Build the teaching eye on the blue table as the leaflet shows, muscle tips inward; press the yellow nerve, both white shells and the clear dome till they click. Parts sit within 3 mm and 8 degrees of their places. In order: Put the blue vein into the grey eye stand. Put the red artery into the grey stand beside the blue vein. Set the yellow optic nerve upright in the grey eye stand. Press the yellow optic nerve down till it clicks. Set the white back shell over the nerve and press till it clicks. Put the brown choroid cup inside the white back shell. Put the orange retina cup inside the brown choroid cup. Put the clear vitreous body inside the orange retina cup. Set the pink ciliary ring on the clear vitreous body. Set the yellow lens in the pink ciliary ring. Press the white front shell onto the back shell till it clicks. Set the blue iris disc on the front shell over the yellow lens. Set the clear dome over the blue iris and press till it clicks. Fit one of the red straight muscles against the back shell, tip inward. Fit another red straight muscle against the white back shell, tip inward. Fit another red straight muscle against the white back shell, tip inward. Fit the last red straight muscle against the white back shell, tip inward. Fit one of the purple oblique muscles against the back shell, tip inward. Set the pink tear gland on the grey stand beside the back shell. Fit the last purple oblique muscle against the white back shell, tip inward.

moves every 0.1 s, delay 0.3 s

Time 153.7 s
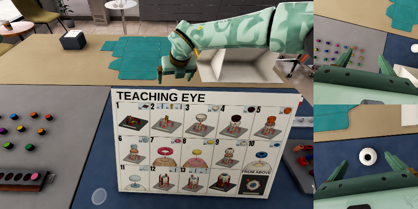C548 R519598365496594534599500511108e569522297 L397540336501591542600501497077e371522253

Re492493498
hold
hold
hold
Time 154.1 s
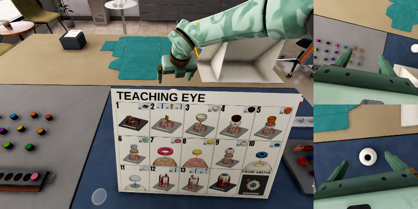C548 R520598365496594534599500510108e563514295 L397540336501591542600501497077e371522253

R500501500
R499508499501499500500
R498516498e503511503
R498518498e505515504
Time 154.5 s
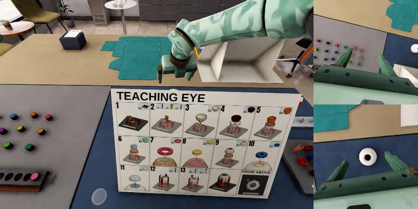C548 R519598365496594534599500510108e562514295 L397540336501591542600501497077e371522253

R500513499e504513504
R501508499e504508502
R500504499e502506502
hold
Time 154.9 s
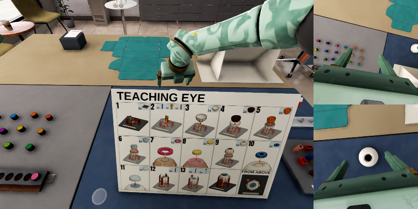C548 R519604364496594534599500511108e563518296 L397540336501591542600501497077e371522253

R500500500
hold
hold
hold
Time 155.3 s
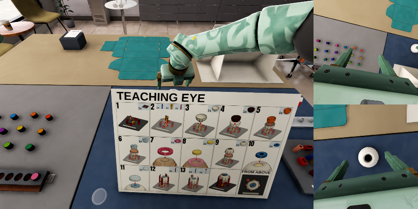C548 R519606364496594534599500511108e564521297 L397540336501591542600501497077e371522253

R502512499e504512503
R504526499e508525505
R504533500e506530505
R502531500500499500500e503529504
R500523499e501523503
R500515499500500500500e501515501
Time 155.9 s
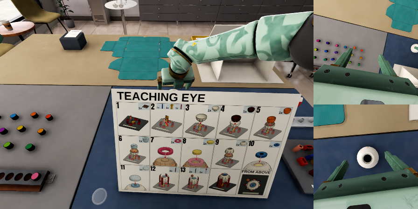C548 R520611364496594534599500511108e566526298 L397540336501591542600501497077e371522253

R501507500e500508501
R500504500
hold
hold
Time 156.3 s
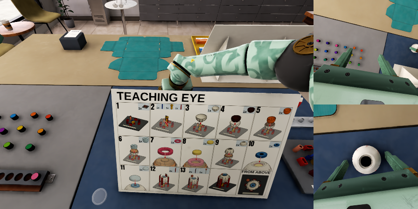C548 R520622364496594534599500512108e567536299 L397540336501591542600501497077e371522253

hold
R500500499500500500464
hold
hold
R501499500
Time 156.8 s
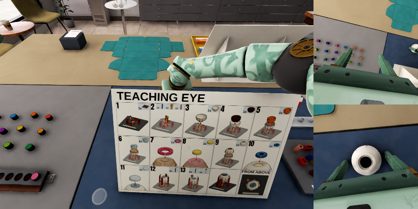C548 R520623364496594534599500512108e567537299 L397540336501591542600501497077e371522253

hold
hold
hold
hold
